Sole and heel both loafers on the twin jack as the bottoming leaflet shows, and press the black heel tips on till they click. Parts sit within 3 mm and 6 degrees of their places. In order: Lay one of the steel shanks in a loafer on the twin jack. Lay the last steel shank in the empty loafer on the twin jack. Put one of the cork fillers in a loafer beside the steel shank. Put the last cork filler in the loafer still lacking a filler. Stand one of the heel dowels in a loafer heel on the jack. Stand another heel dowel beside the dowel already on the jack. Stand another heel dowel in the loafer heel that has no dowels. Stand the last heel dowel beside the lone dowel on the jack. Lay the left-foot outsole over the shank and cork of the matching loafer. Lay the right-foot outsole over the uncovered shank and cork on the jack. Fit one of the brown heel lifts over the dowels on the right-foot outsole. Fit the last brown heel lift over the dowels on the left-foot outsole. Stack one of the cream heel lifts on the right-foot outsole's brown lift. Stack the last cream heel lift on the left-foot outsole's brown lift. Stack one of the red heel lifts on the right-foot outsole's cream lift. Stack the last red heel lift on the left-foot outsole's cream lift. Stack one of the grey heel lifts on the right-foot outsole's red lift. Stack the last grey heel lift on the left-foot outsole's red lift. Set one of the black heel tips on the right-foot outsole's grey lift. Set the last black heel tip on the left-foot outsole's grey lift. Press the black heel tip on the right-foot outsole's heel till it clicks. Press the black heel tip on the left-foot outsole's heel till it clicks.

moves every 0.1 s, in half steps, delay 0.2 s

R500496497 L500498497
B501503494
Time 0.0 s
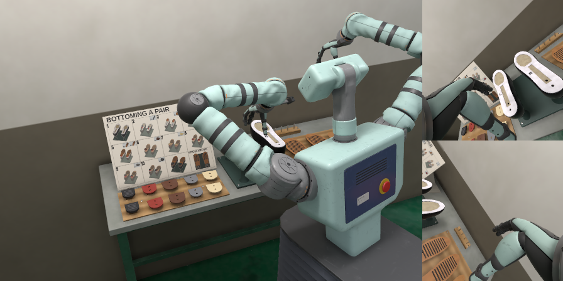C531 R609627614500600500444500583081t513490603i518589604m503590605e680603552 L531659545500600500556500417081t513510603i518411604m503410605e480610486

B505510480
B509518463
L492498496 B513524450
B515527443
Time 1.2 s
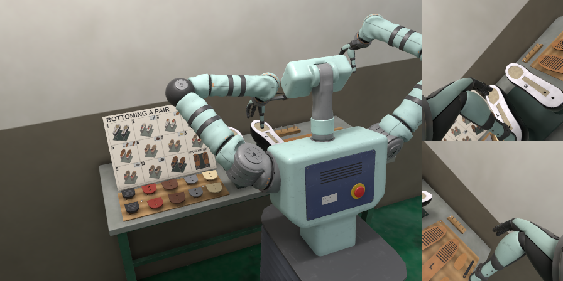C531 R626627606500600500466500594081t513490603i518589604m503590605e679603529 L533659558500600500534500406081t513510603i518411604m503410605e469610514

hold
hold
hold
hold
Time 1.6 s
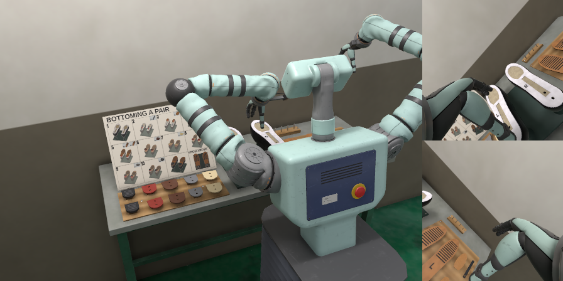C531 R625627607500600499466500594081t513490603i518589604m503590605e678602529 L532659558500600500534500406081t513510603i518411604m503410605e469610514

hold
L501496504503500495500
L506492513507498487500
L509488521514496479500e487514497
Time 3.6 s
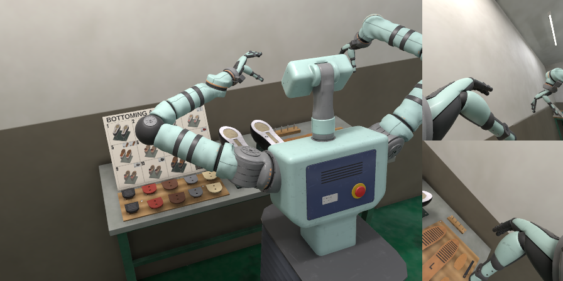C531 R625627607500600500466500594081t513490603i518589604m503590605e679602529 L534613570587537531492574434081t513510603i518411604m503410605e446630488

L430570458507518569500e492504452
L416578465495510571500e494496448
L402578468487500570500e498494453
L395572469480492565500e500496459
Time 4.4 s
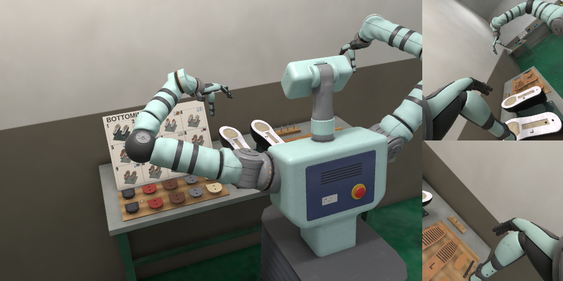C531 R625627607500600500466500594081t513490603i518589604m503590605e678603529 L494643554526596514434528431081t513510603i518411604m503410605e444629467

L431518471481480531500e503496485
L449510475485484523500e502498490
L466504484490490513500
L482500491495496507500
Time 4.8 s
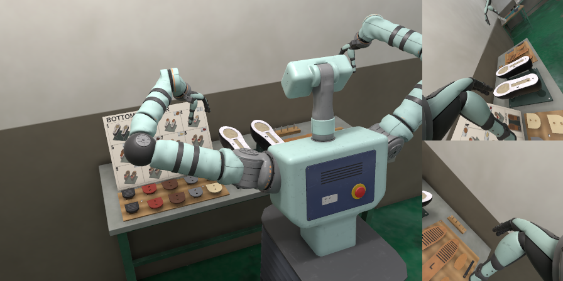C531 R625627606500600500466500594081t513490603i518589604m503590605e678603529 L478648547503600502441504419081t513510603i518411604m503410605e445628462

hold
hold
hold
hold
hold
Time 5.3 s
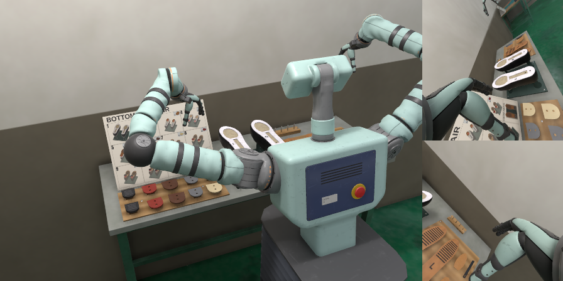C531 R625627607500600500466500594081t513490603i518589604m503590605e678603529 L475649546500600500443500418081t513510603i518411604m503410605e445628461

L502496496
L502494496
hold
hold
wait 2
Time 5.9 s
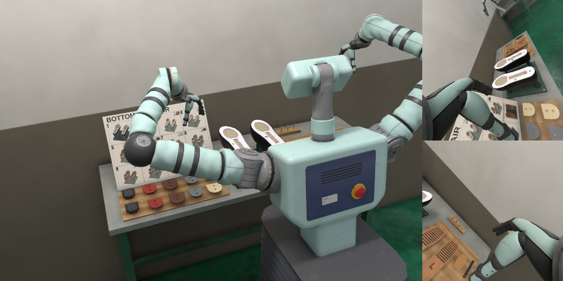C531 R625627607500600500466500594081t513490603i518589604m503590605e678603529 L475648546500600500442500418081t513510603i518411604m503410605e445628461

R504496502503500500500
R509492511508502501500
R512490521516502500500
R515486529522502498500
R522480536527502499500
R525474544534502498500e510510502
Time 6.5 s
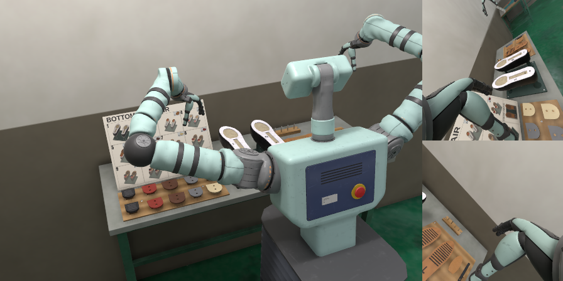C531 R627625611500600508467493594081t513490603i518589604m503590605e680604530 L475648546500600500442500418081t513510603i518411604m503410605e445628461

R526468548540502496500
R526460551545500495500
R526452554551496493500e516522507
R524446552556492490500e516524507
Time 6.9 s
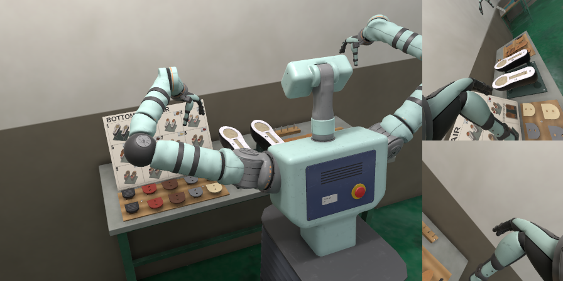C531 R632619622503594533468469589081t513490603i518589604m503590605e683608531 L475648546500600500442500418081t513510603i518411604m503410605e445628461

R519440546560490488500e519528511
R512436537561486484500e518530513
R503434529563482480500e517532515
R491434518566476477500e515534519
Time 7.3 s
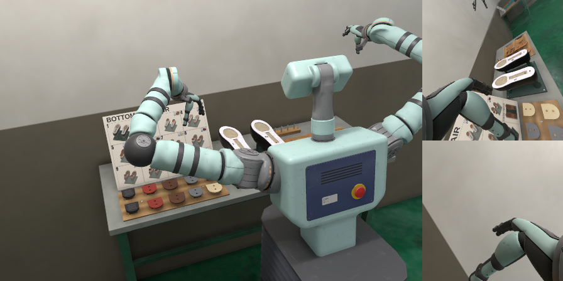C531 R637607635506572569459439567081t513490603i518589604m503590605e687613533 L475648546500600500442500418081t513510603i518411604m503410605e445628461

R479438506565470478500e515538521
R468448495560464479500e513540526
R458464483555458479500e511544530
R452484472545448479500e509546534
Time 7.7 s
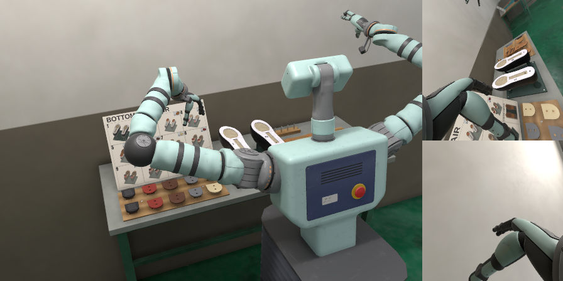C531 R633592639497532595438425524081t513490603i518589604m503590605e690620536 L475648546500600500442500418081t513510603i518411604m503410605e445628461

R445512464531440478500
R443542461514436473500
R449570459498436466500
R457596463486440457500
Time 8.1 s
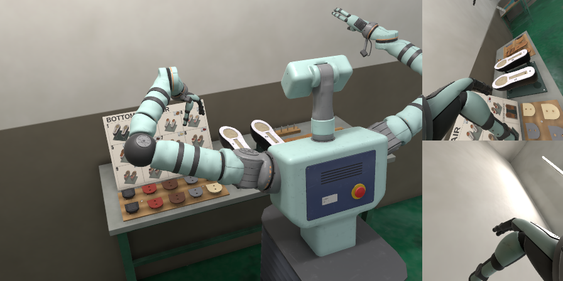C531 R621591633462508592427436476081t513490603i518589604m503590605e691629543 L475648546500600500442500418081t513510603i518411604m503410605e445628461

R468612464474448452500
R482620465463456445500e482514538
R498618468458466441500e479508538
R509610470454474440500
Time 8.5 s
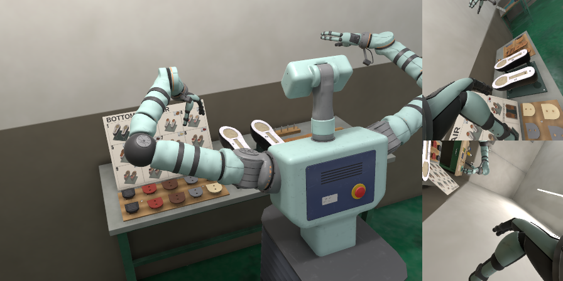C531 R611613625435536567425455452081t513490603i518589604m503590605e688633550 L475648546500600500442500418081t513510603i518411604m503410605e445628461

R520598474452484441500
R528582477454492442500
R531566478456498446500
R529552479458504451500
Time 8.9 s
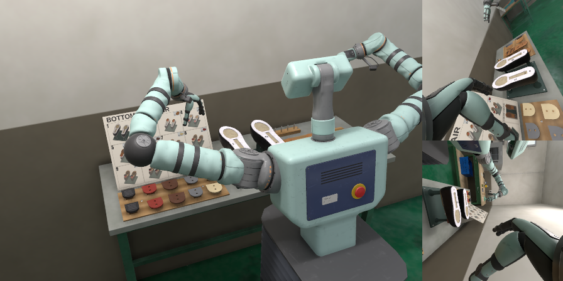C531 R614638619451579538418473451081t513490603i518589604m503590605e684635557 L475648546500600500443500418081t513510603i518411604m503410605e445628461

R529536482464508455500
R526524484469510461500
R520516486475510469500
R517510489481508477500
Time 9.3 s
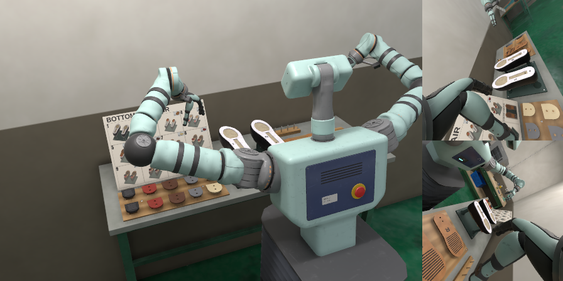C531 R622650614483598513409490459081t513490603i518589604m503590605e680634561 L475648546500600500443500418081t513510603i518411604m503410605e445628461

R511504491487506484500
R505500493492504491500
hold
hold
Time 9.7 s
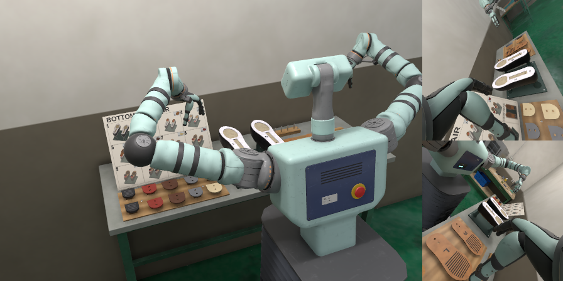C531 R625652612499600500406499465081t513490603i518589604m503590605e678633563 L475648546500600500442500418081t513510603i518411604m503410605e445628461

hold
hold
R502496496
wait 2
R500496497
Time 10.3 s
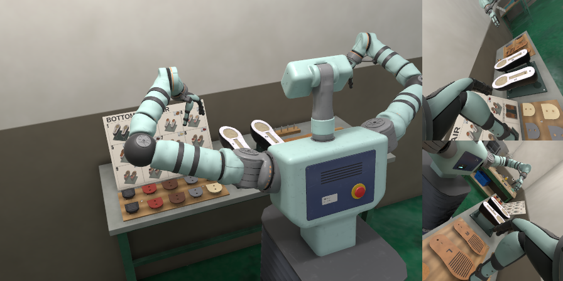C531 R626652612500600500406500465081t513490603i518589604m503590605e678633563 L475648546500600500442500418081t513510603i518411604m503410605e445628461

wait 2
R500504497e497510505 L502504499e496510508
R500520500e496530511 L500520500e493530513
R498538501499500498500e499548514 L498538501497498500500e493546513
R497550503e500558513 L498550504e493554513
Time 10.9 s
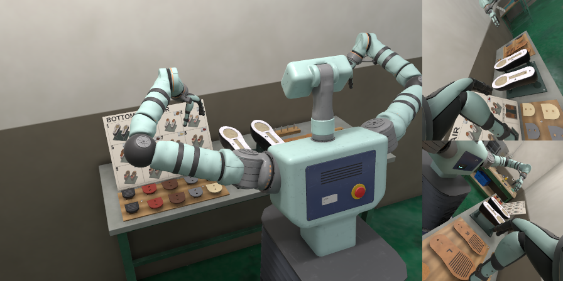C531 R626654612500600500406500465081t513490603i518589604m503590605e678636563 L475651546500600500442500418081t513510603i518411604m503410605e445631462

R498548501e502558512 L498546501500500500500e495554507
R502540496e503558510 L500540497e497550503
R504526492e502554509 L504528492e498546504
R502508490501500502500e500542510 L504510489503500500500e499536506
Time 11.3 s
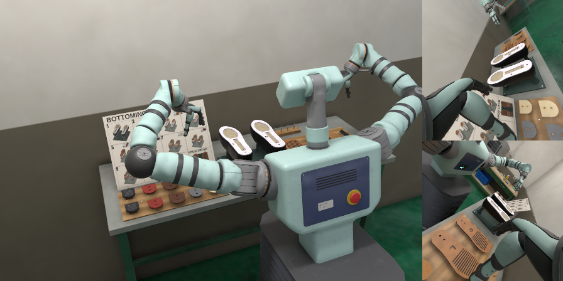C531 R625666613501600499406500465081t513490603i518589604m503590605e679648565 L475662547500600499443499418081t513510603i518411604m503410605e444641463

R501494492 L502496490e498520504
Le498504504
R502496496500500500500
hold
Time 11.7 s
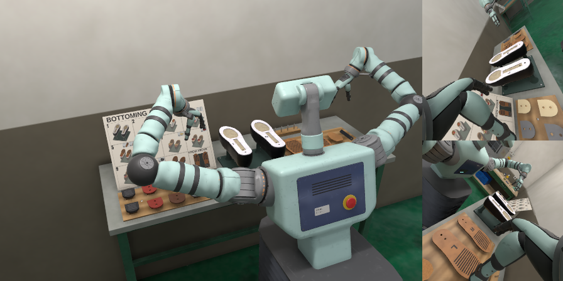C531 R625666612500600500406500465081t513490603i518589604m503590605e680653566 L475663546500600500443500418081t513510603i518411604m503410605e445645462

hold
hold
hold
hold
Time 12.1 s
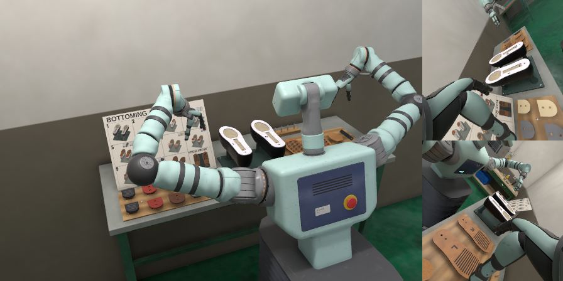C531 R626667612500600500406500466081t513490603i518589604m503590605e679653566 L475663546500600500443500418081t513510603i518411604m503410605e444645462

hold
hold
hold
hold
hold
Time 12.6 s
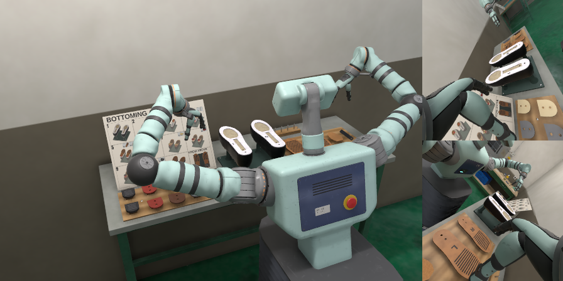C531 R626667612500600500406500466081t513490603i518589604m503590605e679653566 L475663546500600500443500418081t513510603i518411604m503410605e444645462

hold
R510514512502500499500
R522530531502500496500
R533544548502500493500
R539552558504500492500
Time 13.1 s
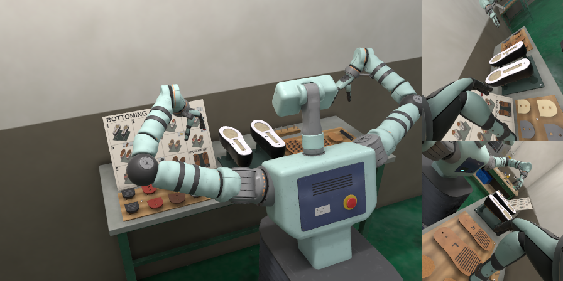C531 R628670616501600500406501465081t513490603i518589604m503590605e679654567 L475663546500600500443500418081t513510603i518411604m503410605e444645462

R542556564504500492500
R544558564505500493500
R544560564504500492500
R544560564505502491500
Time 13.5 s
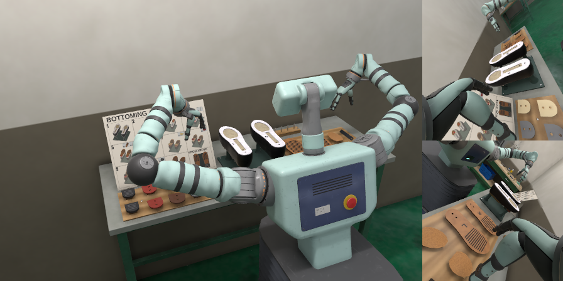C531 R637683630506600502406506465081t513490603i518589604m503590605e674658573 L475663546500600500443500418081t513510603i518411604m503410605e444645462

R543558566505502491500
R543558566505500491500
R537552558505500491500
R526534538
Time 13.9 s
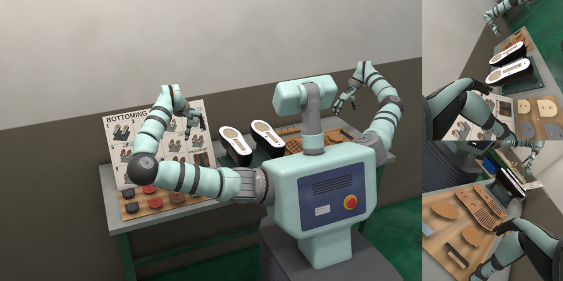C531 R647697644511599503407511466081t513490603i518589604m503590605e662661582 L476663546500600500443500418081t513510603i518411604m503410605e444645462

R511510514503500495500e412500535
Re457500514
hold
hold
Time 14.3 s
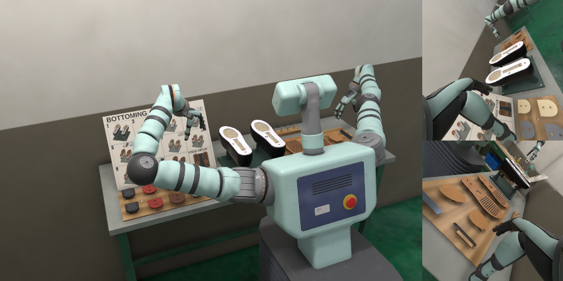C531 R650701650514599505407514466081t513490603i518589604m503590605e646661589 L475663547500600500443500418081t513510603i518411604m503410605e445645462

hold
hold
R500522497508502504500t500501500i500499500m500499500e571522476
R502538499519506508500t500506501i500494501m500493500e616538455
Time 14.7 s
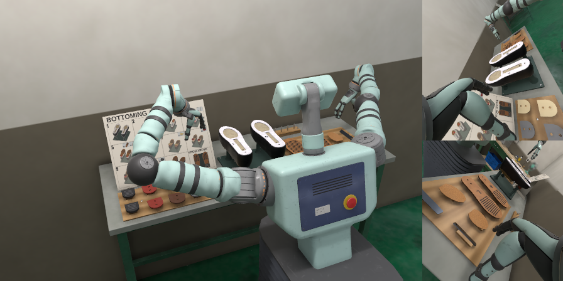C531 R650701650514599505407515466081t513490603i518589604m503590605e646661589 L476663546500600500443500418081t513510603i518411604m503410605e444645462

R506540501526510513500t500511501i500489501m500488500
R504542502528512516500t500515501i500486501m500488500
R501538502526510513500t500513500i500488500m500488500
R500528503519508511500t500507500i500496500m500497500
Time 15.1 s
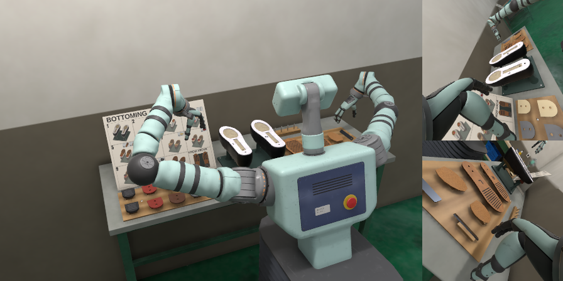C531 R651711652508598520404513474066t513500605i518578606m503579605e668670579 L476663546500600500443500418081t513510603i518411604m503410605e445645462

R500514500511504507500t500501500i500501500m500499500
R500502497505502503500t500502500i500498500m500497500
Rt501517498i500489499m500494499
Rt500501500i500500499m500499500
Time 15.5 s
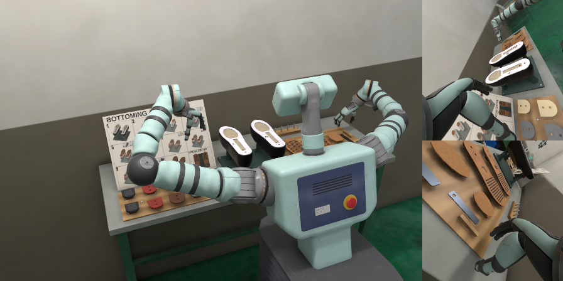C531 R651716653505596529403511479056t513506605i518574606m503574605e673673575 L476663546500600500443500418081t513510603i518411604m503410605e444645462

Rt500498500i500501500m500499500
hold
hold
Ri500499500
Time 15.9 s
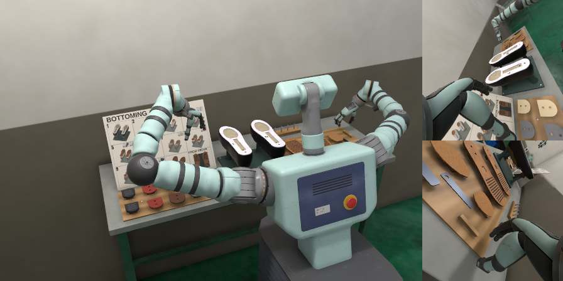C531 R651716653504596529403511479050t513509604i518571605m503571605e673673575 L476663546500600500443500418081t513510603i518411604m503410605e444645462

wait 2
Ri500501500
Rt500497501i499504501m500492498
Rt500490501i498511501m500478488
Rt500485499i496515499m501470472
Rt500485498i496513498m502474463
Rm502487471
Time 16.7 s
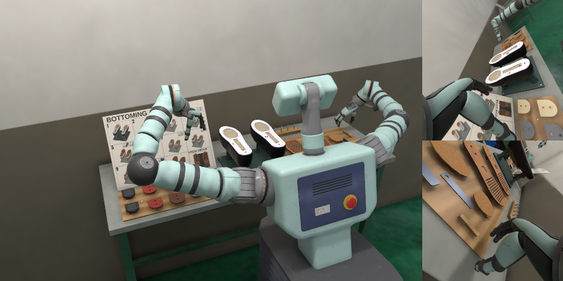C531 R651715653504596529403511479053t513502605i516579606m503556598e673673575 L476663546500600500443500418081t513510603i518411604m503410605e444645462

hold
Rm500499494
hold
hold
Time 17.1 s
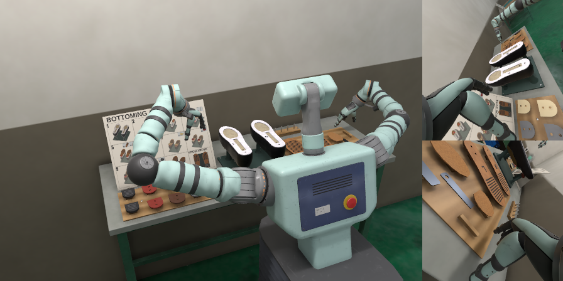C531 R651715653504596529403511479060t513490603i513587604m505537565e673673575 L476663546500600500443500418081t513510603i518411604m503410605e444645462

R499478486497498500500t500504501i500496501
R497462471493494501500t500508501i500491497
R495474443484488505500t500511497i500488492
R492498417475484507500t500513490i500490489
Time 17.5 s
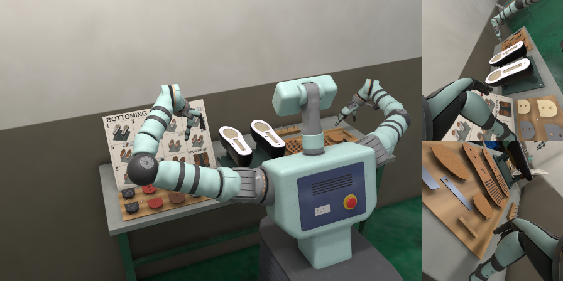C531 R651712650504596527403510477054t513493604i513582606m505536563e674671574 L476663547500600500443500418081t513510603i518411604m503410605e444645462

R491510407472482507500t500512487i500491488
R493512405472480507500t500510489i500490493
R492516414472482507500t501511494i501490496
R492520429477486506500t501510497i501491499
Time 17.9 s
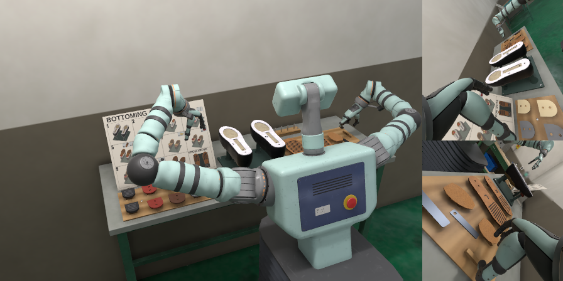C531 R649713631497600509407500464031t513509593i513568592m505536563e682668567 L476663546500600500443500418081t513510603i518411604m503410605e444645462

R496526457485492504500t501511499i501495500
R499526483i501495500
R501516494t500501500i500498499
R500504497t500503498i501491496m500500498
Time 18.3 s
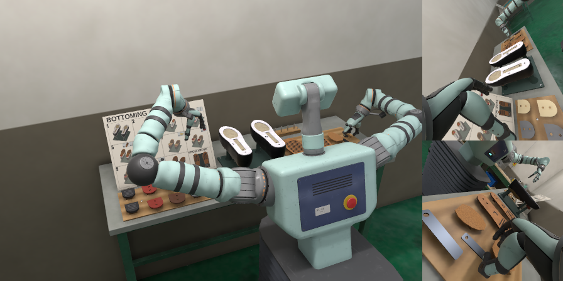C531 R647719621494600498410493458015t514521590i514559592m505536563e684669564 L476663546500600500443500418081t513510603i518411604m503410605e444645462

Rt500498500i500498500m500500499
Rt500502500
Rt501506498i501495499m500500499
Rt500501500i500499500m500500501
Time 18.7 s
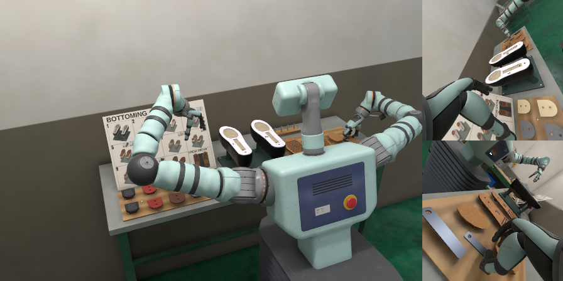C531 R648720621494600497410493458012t514521590i515555591m505536562e684669564 L476663546500600500443500418081t513510603i518411604m503410605e444645462

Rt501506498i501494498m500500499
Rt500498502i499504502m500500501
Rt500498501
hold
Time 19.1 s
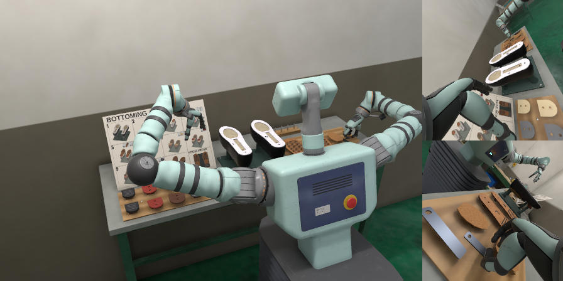C531 R647720621494600497410493458005t515526589i515551590m505536561e684669564 L476663546500600500443500418081t513510603i518411604m503410605e444645462

hold
R499512496
R499526496500498500500
R500528497
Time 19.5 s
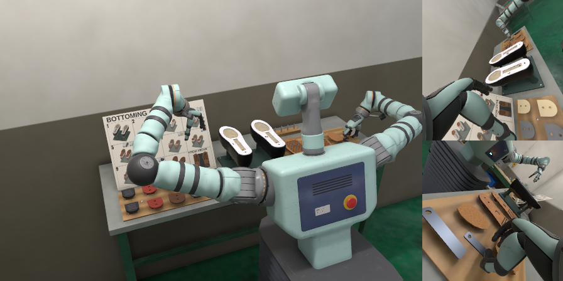C531 R647721621494600497410493458010t514523590i514556592m505536562e684670564 L476663546500600500443500418081t513510603i518411604m503410605e444645462

R500522497
R500510497
hold
hold
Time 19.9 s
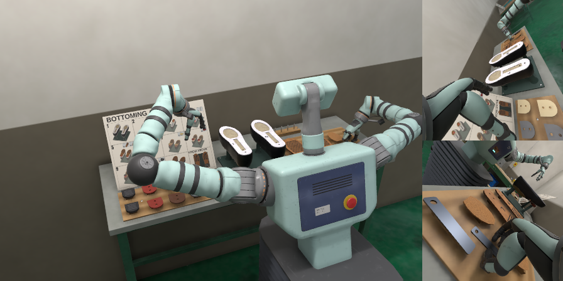C531 R648726621494600497410493457010t514523590i514556592m505536562e684672565 L476663546500600500443500418081t513510603i518411604m503410605e444645462

R499498498
Rt500502501i500497500
Rt500504501i501495500
R500498497i501495500
Rt500504500i501495500
Ri500495500
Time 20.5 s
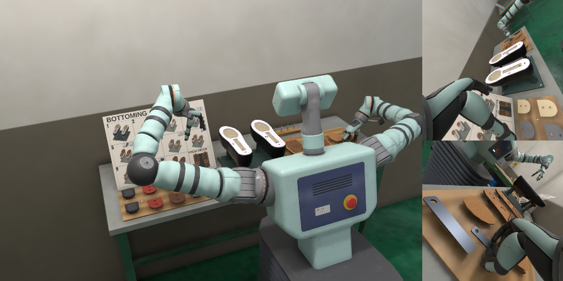C531 R647726621494600497410493457006t514526591i515552592m505536562e684672565 L476663546500600500443500418081t513510603i518411604m503410605e444645462

Rt500498499i500499499
Rt500501499i500497498m500500499
Rt501502498i501497497m500500497
R500496497t501503499i501496499
R504482499t501504499m500500497
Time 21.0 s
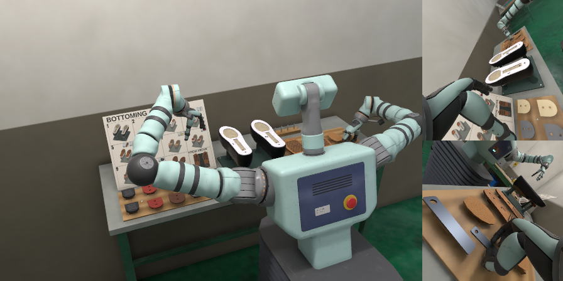C531 R647726621494600497410493457005t514525590i515550591m505536561e684672565 L475663546500600500443500418081t513510603i518411604m503410605e444645462

R507464499i500495498m500500497
R493448495t500505498
R473438486
R446444474500502497500t500506498i501495498m500500497
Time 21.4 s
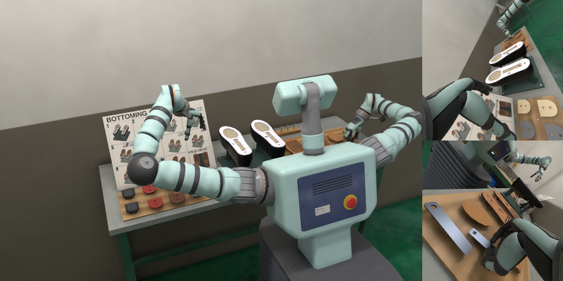C531 R647720621494600497410493457005t515525591i515550592m505536557e684669564 L476663546500600500443500418081t513510603i518411604m503410605e444645462

R423454465
R413458459500502500500
R412460458
R410460459501502502500m500501499
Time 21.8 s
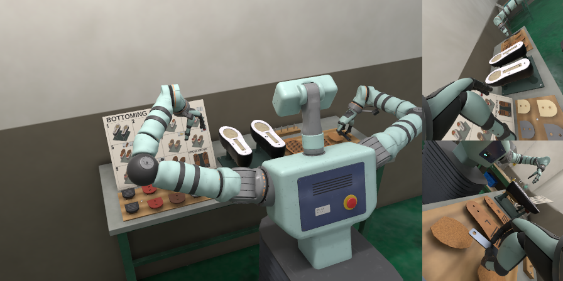C531 R633709614496600498409495458005t515526591i515550592m505536555e685665562 L476663546500600500443500418081t513510603i518411604m503410605e444645462

R410460459
R412460461498502501500
R412460461498502501500
R410460459500502500500
